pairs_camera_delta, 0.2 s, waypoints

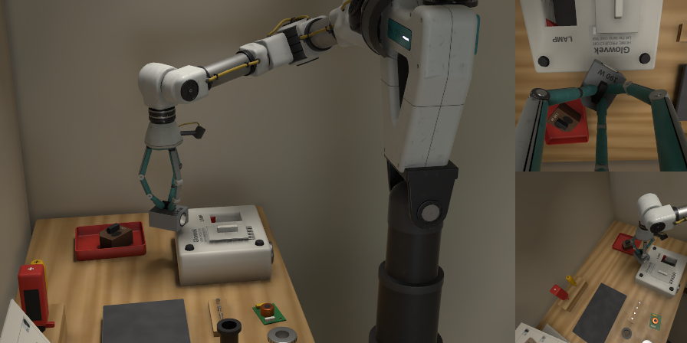R -209 74 1779, 1 93 37, -39 35 -85, 13, tips 0 -12 199, 12 7 200, -11 8 199. Base. Camera 888, 0 -93 -37

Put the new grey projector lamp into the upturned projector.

position x=+63 y=-16 z=+39 rotation rx=-0.5 ry=-14.7 rz=-6.4 grip=-13 thumb thumb_x=+0 thumb_y=+14 thumb_z=-5 index index_x=-6 index_y=-10 index_z=-3 middle middle_x=+6 middle_y=-10 middle_z=-4 | base forward=+0 left=+0 turn_left=+0.0
